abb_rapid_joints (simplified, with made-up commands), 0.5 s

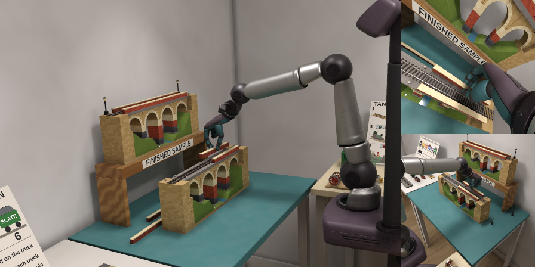R joints 10 12 7 92 -2 39 1, 589 -16 197, 0 0 -100, 100 -5 0, 7, tips 15 36 124, 23 58 125, 7 58 125, -10 43 56, -22 42 51. Torso joints 530. Camera -161 1477 643, 46 -86 -23, -88 -46 -6
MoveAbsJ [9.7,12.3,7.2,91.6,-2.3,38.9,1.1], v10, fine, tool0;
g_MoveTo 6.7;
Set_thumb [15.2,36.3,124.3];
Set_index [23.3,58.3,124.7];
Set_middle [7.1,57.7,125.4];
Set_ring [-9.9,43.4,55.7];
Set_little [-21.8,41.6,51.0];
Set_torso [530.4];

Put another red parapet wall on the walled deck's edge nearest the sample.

MoveAbsJ [9.3,12.1,7.1,93.8,-3.5,36.2,0.7], v20, fine, tool0;
g_MoveTo 0.0;
Set_thumb [16.9,55.9,116.6];
Set_index [22.3,50.3,122.7];
Set_middle [5.9,47.0,120.5];
Set_ring [-10.1,43.7,55.5];
Set_little [-21.4,41.6,51.0];
